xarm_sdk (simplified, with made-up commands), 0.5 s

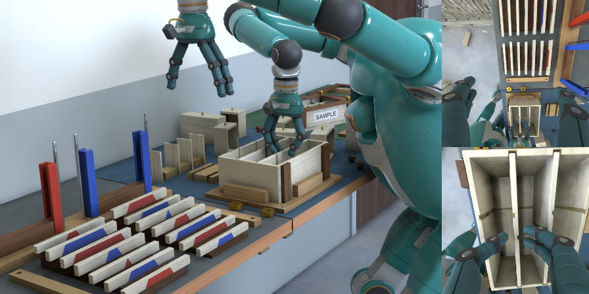R 350 3 109, 4 -4 -100, 70 -71 6, 24, tips 0 -20 145, 12 21 146, -12 21 146. L 584 247 328, -1 0 -100, 63 -77 -1, 126, tips 0 75 145, 12 -74 147, -12 -74 147. Base. Camera 753 1672 598, -14 -95 -27, -99 16 -5
right.set_servo_cartesian([349.9, 3.4, 108.5, 176.8, -0.2, 44.5])
right.set_gripper_position(162)
right.move_thumb(0.0, -20.4, 145.1)
right.move_index(11.5, 20.8, 146.3)
right.move_middle(-11.5, 20.8, 146.4)
left.set_servo_cartesian([583.5, 247.2, 328.0, -179.6, 0.1, 39.3])
left.set_gripper_position(850)
left.move_thumb(0.0, 75.1, 145.4)
left.move_index(11.5, -74.0, 146.6)
left.move_middle(-11.5, -74.0, 146.6)
base.move(0.0, 0.0, 0.0)

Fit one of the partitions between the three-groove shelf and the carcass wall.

right.set_servo_cartesian([376.2, -28.2, 139.6, 179.1, 0.1, 55.0])
right.set_gripper_position(190)
right.move_thumb(0.0, -23.6, 145.1)
right.move_index(11.5, 22.4, 146.3)
right.move_middle(-11.5, 22.4, 146.4)
left.set_servo_cartesian([583.4, 247.1, 327.8, -179.6, 0.1, 39.3])
base.move(-0.1, 0.1, 0.0)
